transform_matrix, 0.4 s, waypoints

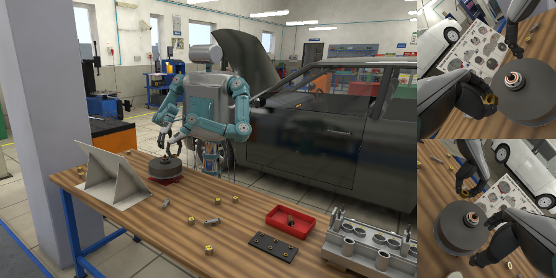R 376 -64 183, 0 1 -100, 98 20 0, 75, tips 15 2 125, 24 92 126, 7 92 126. L 448 77 172, 0 0 -100, -89 46 0, 20, tips 15 -28 124, 24 -64 126, 6 -62 125. Base. Camera 1424 1064 715, -75 -58 -31, -61 79 1
right matrix: -0.195 0.981 0.000 0.376 0.981 0.195 0.009 -0.064 0.008 0.002 -1.000 0.183; gripper: 0.075; thumb: 0.015 0.002 0.125; index: 0.024 0.092 0.126; middle: 0.007 0.092 0.126
left matrix: -0.462 -0.887 0.004 0.448 -0.887 0.462 -0.002 0.077 0.000 -0.005 -1.000 0.172; gripper: 0.020; thumb: 0.015 -0.028 0.124; index: 0.024 -0.064 0.126; middle: 0.006 -0.062 0.125
base: 0.000 0.000 0.000

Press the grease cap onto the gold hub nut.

right matrix: 0.025 1.000 0.000 0.326 1.000 -0.025 0.004 -0.106 0.004 0.000 -1.000 0.115; gripper: 0.081; thumb: 0.015 -0.001 0.125; index: 0.024 0.095 0.126; middle: 0.007 0.095 0.126
left matrix: -0.359 -0.933 0.002 0.445 -0.933 0.359 -0.001 0.005 0.000 -0.003 -1.000 0.178; gripper: 0.005; thumb: 0.017 -0.043 0.120; index: 0.022 -0.054 0.123; middle: 0.006 -0.058 0.124
